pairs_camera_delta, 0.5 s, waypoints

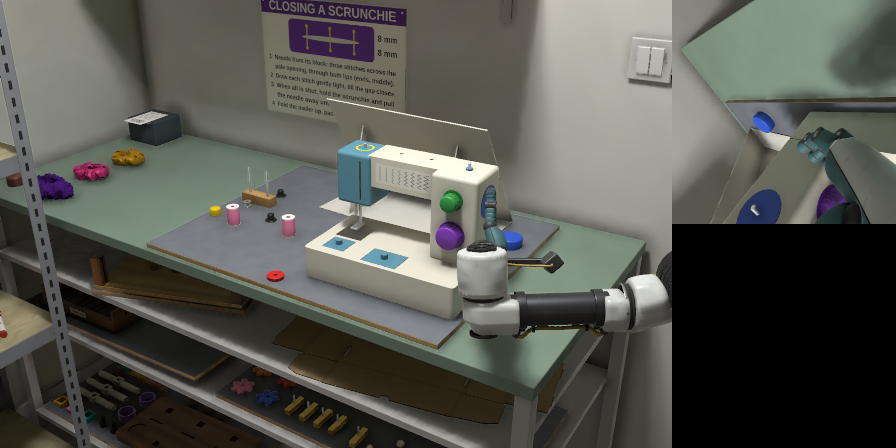R 272 -5 1333, 11 -73 67, 20 68 71, 96, tips 15 -33 110, 21 126 110, 4 126 112, -12 127 108, -30 122 87. Base. Camera 1570, -2 -91 -42

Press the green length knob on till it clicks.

position x=+31 y=-28 z=+33 rotation rx=+2.6 ry=+10.8 rz=-34.5 thumb thumb_x=+0 thumb_y=+0 thumb_z=+0 index index_x=+0 index_y=+0 index_z=+0 middle middle_x=+0 middle_y=+0 middle_z=-1 ring ring_x=+0 ring_y=+0 ring_z=-1 little little_x=+0 little_y=+0 little_z=+1 | base forward=+0 left=+0 turn_left=+0.0
